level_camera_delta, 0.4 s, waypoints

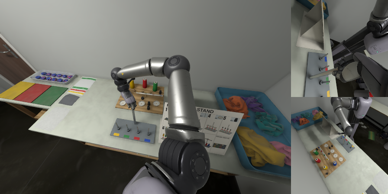R -79 475 344, 0 100 1, 54 0 -84, 6, tips 12 30 104, 19 47 104, 4 50 104, -9 36 47. Base. Head -45 49. Camera 716, 0 75 66, 100 0 0

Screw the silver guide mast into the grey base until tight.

R500503497500614500494t503522490i499492497m500487494r500500500 B500500500
